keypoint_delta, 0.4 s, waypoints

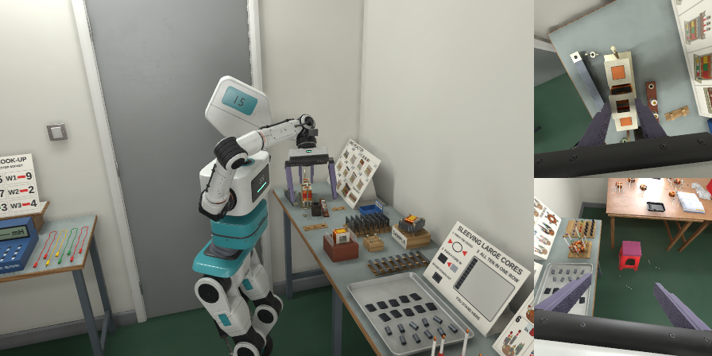R 125 593 1251, 6 77 -64, -100 0 -10, 128. L 176 927 2173, 0 100 -1, 100 0 -1, 49. Base. Camera 1060, -2 38 92, 100 5 0

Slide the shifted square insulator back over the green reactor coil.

R500500500 L500501512491500501511500501 B500500500
